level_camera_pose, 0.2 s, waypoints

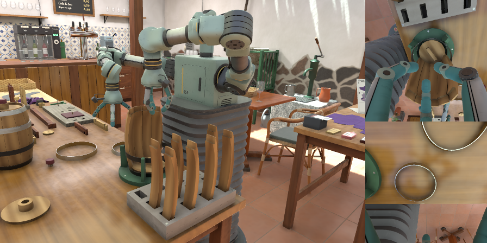R -315 396 1251, 1 100 0, -18 0 98, 142, tips 0 -108 127, 96 55 129, -95 55 129. L -88 255 969, 6 99 12, -50 13 -86, 33, tips 0 25 147, 21 -12 146, -21 -12 147. Base. Camera 545, 1 30 95, 100 -3 0
R421599563501600500482500598142t500500500i500500500m500500500 L478564492506599512450513414033t500500500i500500500m500500500 B500500500

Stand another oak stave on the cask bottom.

R421599563500600499482501598141t500499499m499500499 L481565459507599510440512421033m501500499
